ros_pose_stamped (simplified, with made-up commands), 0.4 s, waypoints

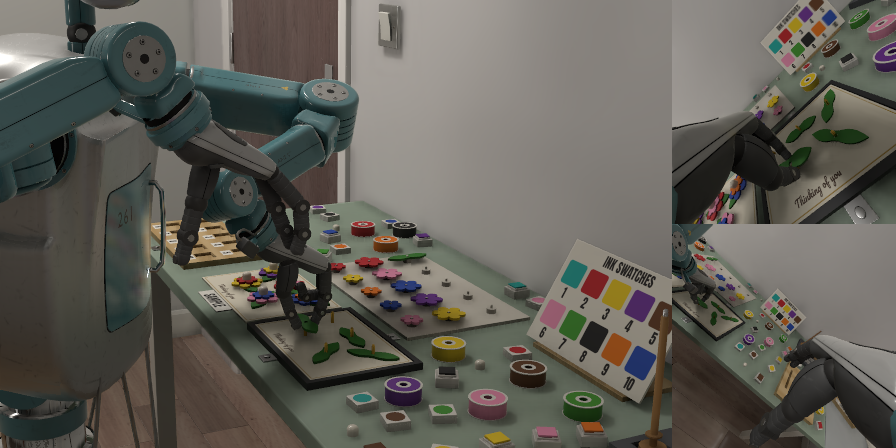R 361 -324 263, 0 0 -100, 86 50 0, 96, tips 15 -12 123, 21 106 124, 4 106 125. L 377 73 36, 4 3 -100, -86 -50 -4, 5, tips 15 -31 125, 16 -59 125, 7 -44 72. Base. Camera 562 -1302 564, -10 96 -27, 99 10 0
right_pose: {position: {x: 0.3612, y: -0.3243, z: 0.2633}, orientation: {x: 0.498, y: 0.867, z: 0.001, w: 0.001}}
right_gripper: {position: 0.0960}
right_thumb: {thumb_x: 0.0150, thumb_y: -0.0120, thumb_z: 0.1231}
right_index: {index_x: 0.0212, index_y: 0.1056, index_z: 0.1243}
right_middle: {middle_x: 0.0040, middle_y: 0.1063, middle_z: 0.1253}
left_pose: {position: {x: 0.3769, y: 0.0726, z: 0.0365}, orientation: {x: -0.867, y: 0.498, z: -0.009, w: 0.020}}
left_gripper: {position: 0.0055}
left_thumb: {thumb_x: 0.0152, thumb_y: -0.0312, thumb_z: 0.1246}
left_index: {index_x: 0.0156, index_y: -0.0594, index_z: 0.1253}
left_middle: {middle_x: 0.0067, middle_y: -0.0441, middle_z: 0.0723}
base: {forward: 0.0000, left: 0.0000, turn_left: 0.000}

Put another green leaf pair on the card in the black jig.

right_pose: {position: {x: 0.3618, y: -0.3244, z: 0.2639}, orientation: {x: 0.498, y: 0.867, z: 0.001, w: 0.001}}
left_pose: {position: {x: 0.3765, y: 0.0726, z: 0.0260}, orientation: {x: -0.864, y: 0.503, z: -0.010, w: 0.019}}
left_gripper: {position: 0.0038}
left_index: {index_x: 0.0156, index_y: -0.0595, index_z: 0.1254}
left_middle: {middle_x: 0.0067, middle_y: -0.0440, middle_z: 0.0721}
base: {forward: -0.0001, left: -0.0003, turn_left: 0.000}
